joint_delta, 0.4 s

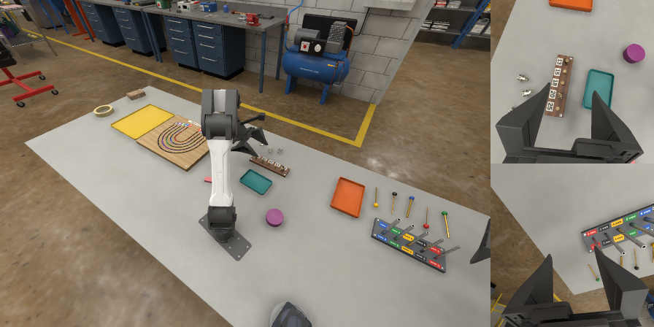R joints 0 22 76 79 89 1, 398 -297 127, 5 2 -100, 3 100 3, 75. L joints -41 30 85 86 54 50, 373 402 114, 16 -64 -75, -98 -17 -7, 75. Camera -101 54 646, 51 46 -73, 68 -74 0

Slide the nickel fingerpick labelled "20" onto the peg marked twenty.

done
